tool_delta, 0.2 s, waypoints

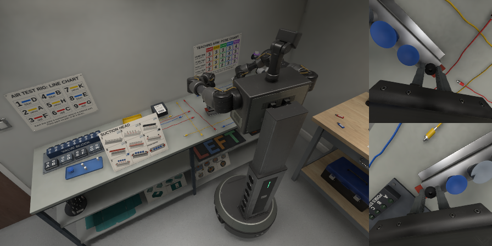R 381 1170 1483, 0 100 0, -100 0 0, 26. L 134 1170 1413, 0 100 0, -67 0 -74, 26. Base. Camera 1248, -5 69 72, 100 7 0

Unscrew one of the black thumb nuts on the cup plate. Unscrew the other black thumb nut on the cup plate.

R500500500500500441496 L500500500500500441496 B500500500
